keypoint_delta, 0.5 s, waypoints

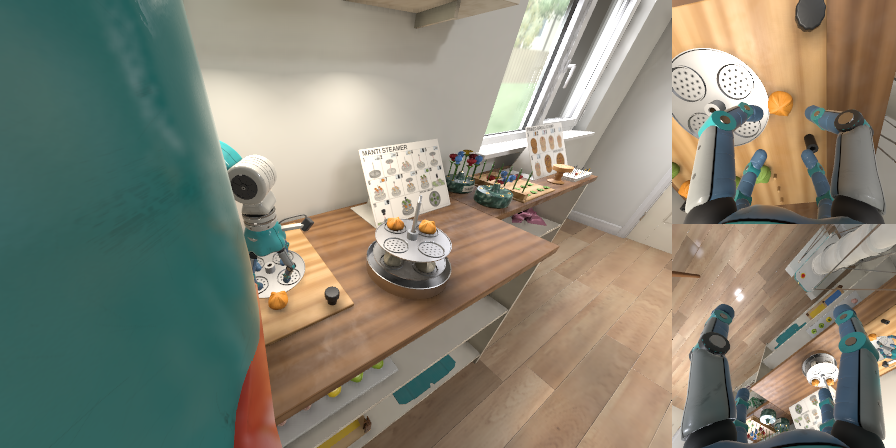R 328 -79 15, 0 100 0, -50 0 87, 126, tips 0 -73 123, 72 0 123, 0 72 123, -72 0 123. L -141 349 361, 0 100 0, 90 0 -44, 63, tips 0 39 123, 38 0 123, 0 -38 123, -39 0 123. Base. Head 60 32. Camera 471, 0 53 85, 100 0 0

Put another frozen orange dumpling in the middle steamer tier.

R500499500 L507575487490507538482485540t500500500i500500500m500500500r500500500 B500500500 E499500
